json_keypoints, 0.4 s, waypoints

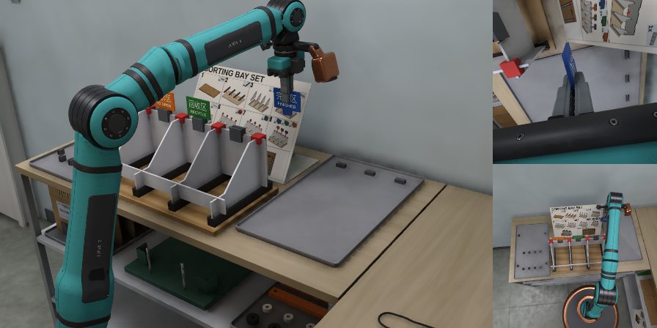R 689 -274 264, 0 0 -100, 98 -20 0, 3. Base. Camera -730 -896 827, 79 42 -44, 45 -89 -5
{"arm": {"points": [688.6, -274.1, 384.2, 677.7, -272.1, 264.1, 700.3, -276.6, 264.2]}, "base": [0.0, 0.0, 0.000]}

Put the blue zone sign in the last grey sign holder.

{"arm": {"points": [603.4, -184.2, 391.3, 593.5, -182.1, 271.3, 613.2, -186.1, 271.3]}, "base": [0.0, -0.1, 0.000]}
